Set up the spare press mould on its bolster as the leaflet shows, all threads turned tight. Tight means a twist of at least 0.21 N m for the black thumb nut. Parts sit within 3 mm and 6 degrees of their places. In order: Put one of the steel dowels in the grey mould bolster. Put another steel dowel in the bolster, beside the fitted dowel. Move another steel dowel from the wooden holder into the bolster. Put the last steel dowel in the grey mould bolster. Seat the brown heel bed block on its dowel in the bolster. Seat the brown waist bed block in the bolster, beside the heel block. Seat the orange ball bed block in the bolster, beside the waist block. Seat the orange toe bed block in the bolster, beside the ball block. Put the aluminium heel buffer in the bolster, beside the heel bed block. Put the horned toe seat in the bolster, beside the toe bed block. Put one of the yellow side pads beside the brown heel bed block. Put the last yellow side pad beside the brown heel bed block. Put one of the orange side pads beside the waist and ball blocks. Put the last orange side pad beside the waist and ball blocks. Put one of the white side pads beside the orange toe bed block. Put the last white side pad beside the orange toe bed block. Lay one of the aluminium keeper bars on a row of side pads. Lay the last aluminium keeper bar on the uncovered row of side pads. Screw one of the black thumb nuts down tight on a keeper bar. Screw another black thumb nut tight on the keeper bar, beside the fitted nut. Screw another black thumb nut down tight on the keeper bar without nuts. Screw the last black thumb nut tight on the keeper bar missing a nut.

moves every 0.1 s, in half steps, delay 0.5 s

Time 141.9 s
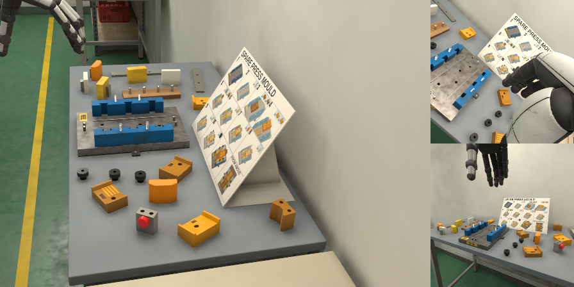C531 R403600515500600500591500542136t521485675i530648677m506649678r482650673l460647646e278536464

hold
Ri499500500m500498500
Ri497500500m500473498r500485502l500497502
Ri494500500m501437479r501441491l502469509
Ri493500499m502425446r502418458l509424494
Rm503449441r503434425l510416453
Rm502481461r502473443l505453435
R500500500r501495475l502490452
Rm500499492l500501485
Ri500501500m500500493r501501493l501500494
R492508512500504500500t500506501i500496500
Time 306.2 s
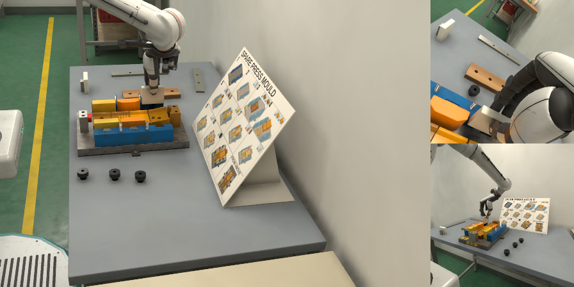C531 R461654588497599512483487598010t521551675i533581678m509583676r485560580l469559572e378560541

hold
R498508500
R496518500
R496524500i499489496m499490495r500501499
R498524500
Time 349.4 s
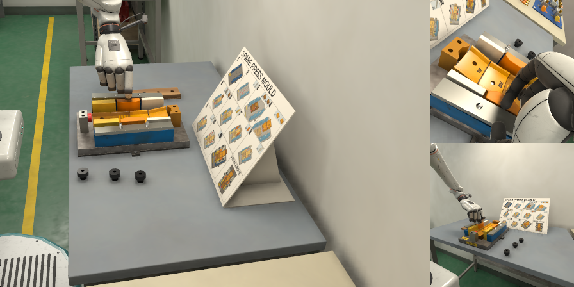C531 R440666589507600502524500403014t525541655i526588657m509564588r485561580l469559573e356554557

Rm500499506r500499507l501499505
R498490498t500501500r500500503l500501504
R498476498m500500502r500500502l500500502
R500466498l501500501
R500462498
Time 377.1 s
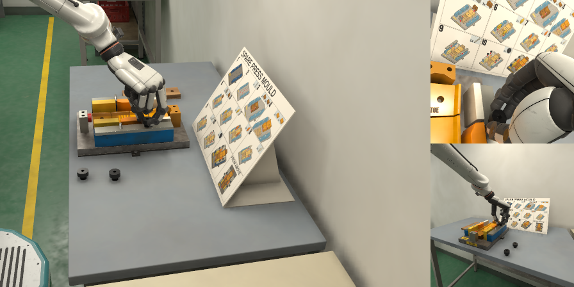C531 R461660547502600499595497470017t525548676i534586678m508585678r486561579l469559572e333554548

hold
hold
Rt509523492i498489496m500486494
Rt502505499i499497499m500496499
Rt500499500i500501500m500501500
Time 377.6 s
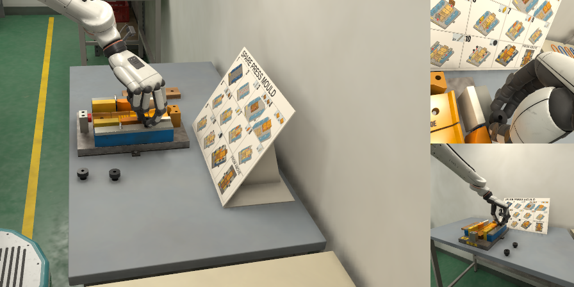C531 R461660548502600499585497448017t520548675i534585677m508587678r486561579l469559572e335555550

Rt500499500i499502500m500501500
Rt501499500i499502500m500502500
Rt501498500i499502500m500502500
Rt501497500i500502500m500504500
Rt500497499i500502499
Rt500497499
Rt501497500i500500499r500499501l500499501
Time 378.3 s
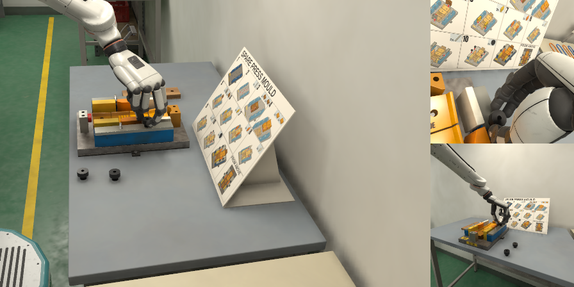C531 R461660547502600499585497447022t519545676i534588678m508589679r486561579l469559572e335555550

Rt501499501i500500501m500500499r501496504l500498505
Rm501500499r501496506l501496506
Rt501500501i500501501r500498508l501498507
Rt501500501m501500500r499500506l501499505
Rr499501505l500501504
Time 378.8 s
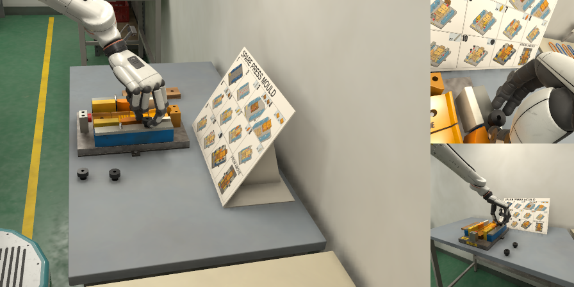C531 R461660547502600499585497447029t519542675i534591677m508593679r486561580l469559572e336555550

R498494498t502496501i500503500m500503500r500500503l501500502
R496480496500502500500t502495501r500500503l501500502
R491468481500506500500t501497500m500502500l501500502
R476476446498512500500t499499500i500501500r500500502
R464490415500520500500l500500501
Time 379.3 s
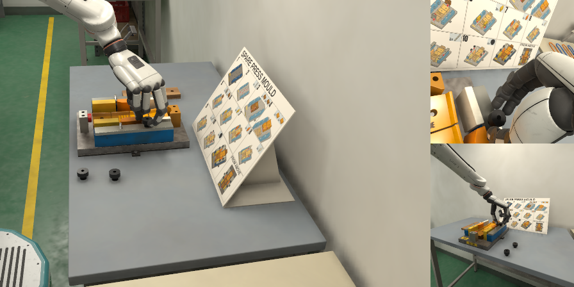C531 R461660547502600499585498447030t520541676i534592678m509593678r486557589l469555581e335555550

R455498395500526500500t499500500
R453502391500526500500
R453512391498526500500
R459528401498524500500
R467556426498520502500
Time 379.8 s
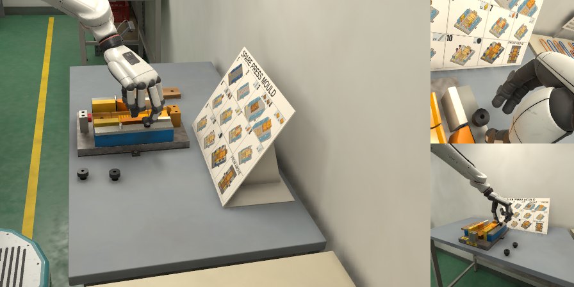C531 R457655539502600498581497441037t522537677i534595678m509595678r486557593l470556584e332554549

R479572454498512502500
R489566481
R494546496498502500500
R498522502
hold
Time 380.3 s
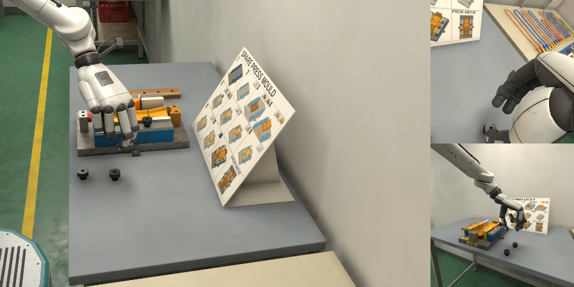C531 R445662510502600499564498423037t521537677i534595678m509595678r486557594l470556585e328553544

hold
R500510496498502500500
R502524494498504500500
R502530498
R500524500
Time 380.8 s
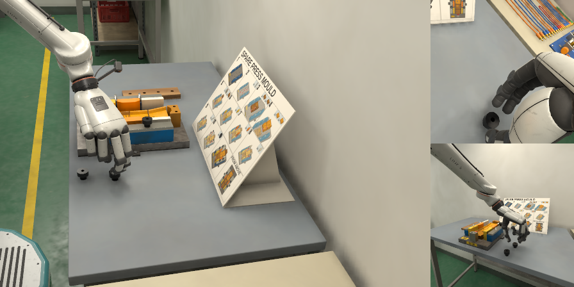C531 R444673507501600498562498421037t521537677i534595678m509595678r486557594l470556585e333554543

R498514500
hold
hold
Rt500504500i500497500m500497500
Rt500506500i500495500m500495500
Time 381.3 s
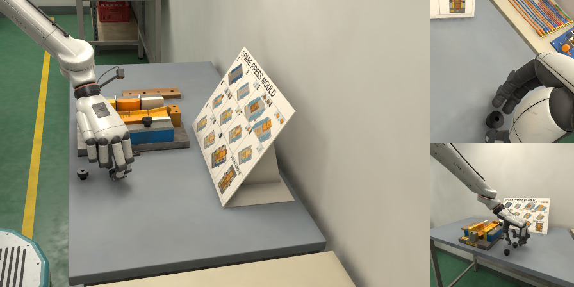C531 R445678507501600497560497420037t521537677i534595678m509595678r486557594l470556585e337555542

Rt500506500i500495500m500495500
Rt500505500i500495500m500495500
Rt500505500i500495500m500495500
Rt500501500i500494500m500499500
Rt500505498i500498499m500499499
Rt501511497i499497498m500496498r500500497l500500497
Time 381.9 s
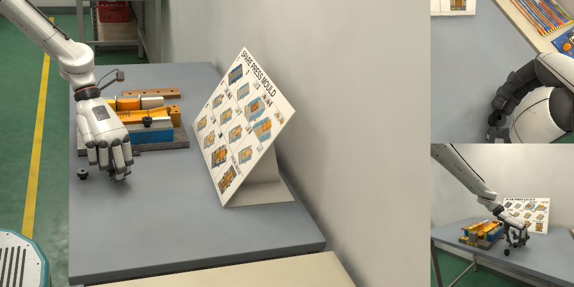C531 R445679507501600497560497420028t521542677i534591678m509591678r486557594l470556585e337556542

R498496500t502513496i499497498m500495498r500500496l501501496
R498478500t501511497r500500496
R498456500i499495499r500500496l501501496
R500428502i499494499m499494498r500500496
R499408508r500501496l500501497
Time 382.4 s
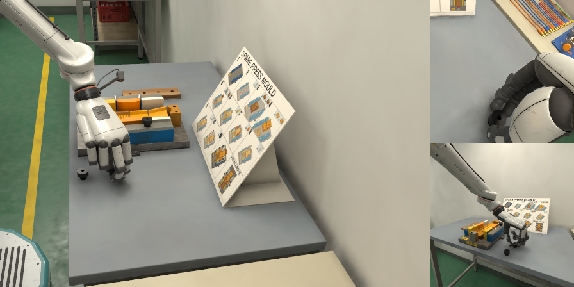C531 R445679507501600497560497420022t521545677i534588678m509589678r486557593l470556584e337556542

R498402534500492500500t501511497r500501496l500501497
R496416564500484500500t501513497i499493498m500493498r499501496l500501497
R496446592500476502500t501514496i499492497m500493497r499501496l500501497
R495478610500472502500l500501497
R492496612502472502500m500493497r500502498
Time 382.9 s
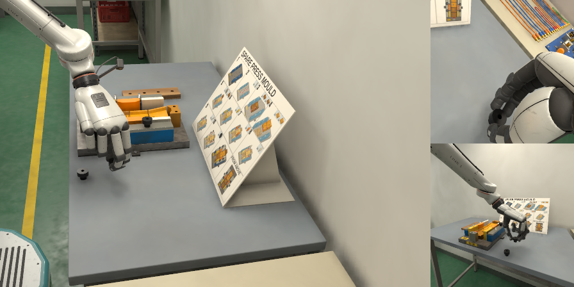C531 R445668507502600497560496420021t521546676i534588678m509588678r486557587l470557578e332554543

R493500602502474500500t502515496i499494498r500502498
R495512572502482500500
R495520538504490500500
R497516514
R498506504
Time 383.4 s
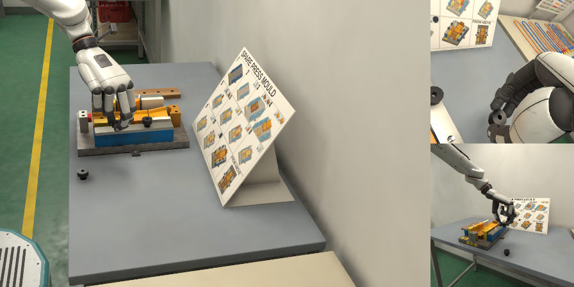C531 R444652529502600496574496433020t521546676i534587678m509588678r486559581l469559573e320551546

hold
hold
R500498500
hold
hold
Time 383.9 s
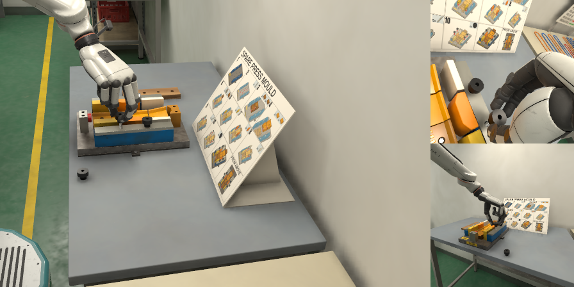C531 R443655542502600497581496442021t521546677i534587678m509588678r486560580l469559572e318551548

R500500500
hold
hold
hold
R498500498498500502500
R498500500496500504500
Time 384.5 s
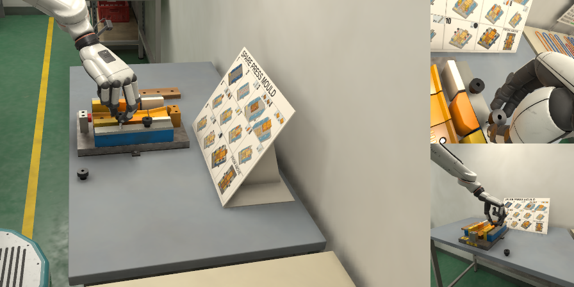C531 R443656543502600498581497442021t521546677i534587678m509588678r486560580l469559572e318551548

R498502500
R498502500
R498506500
R498508500
R498506500
hold
